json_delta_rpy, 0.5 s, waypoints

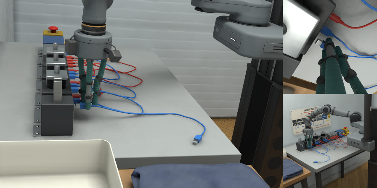R 630 242 55, 1 0 -100, -22 -97 0, 20. Base. Camera 751 1243 495, -24 -90 -37, -97 22 10

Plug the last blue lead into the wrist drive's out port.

{"arm": {"position": {"x": 7.3, "y": -0.9, "z": 0.1}, "grip": 0.12}}
